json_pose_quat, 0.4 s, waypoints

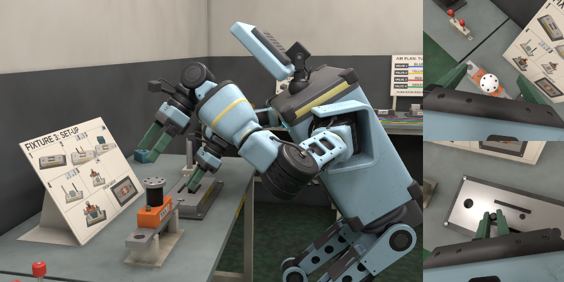R 498 105 60, 55 16 -82, 31 -95 2, 15. L 577 424 254, 59 20 -78, 33 -94 1, 110. Base. Camera 411 1386 490, 1 -98 -22, -100 -1 -1
{"right": {"position": [0.498, 0.105, 0.060], "rotation": [0.036, -0.941, -0.154, -0.301], "gripper": 0.015}, "left": {"position": [0.577, 0.424, 0.254], "rotation": [0.051, -0.931, -0.159, -0.325], "gripper": 0.110}, "base": [0.000, 0.000, 0.000]}

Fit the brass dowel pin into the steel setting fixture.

{"right": {"rotation": [0.034, -0.941, -0.152, -0.301], "gripper": 0.037}, "left": {"position": [0.577, 0.423, 0.254]}}
